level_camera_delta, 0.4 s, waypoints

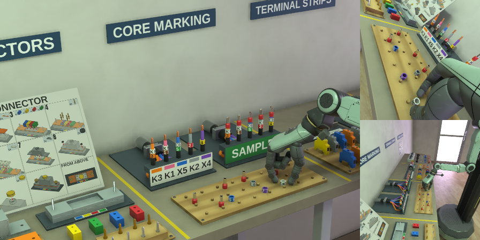R 270 784 1516, -1 100 -4, -94 0 33, 12, tips 19 35 148, 20 78 150, 8 52 89, -13 49 79. Base. Camera 804, -1 37 93, 100 3 0

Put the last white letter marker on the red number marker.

R500501500500500500498t500503501i500496500m500500500r500500500 B500500500
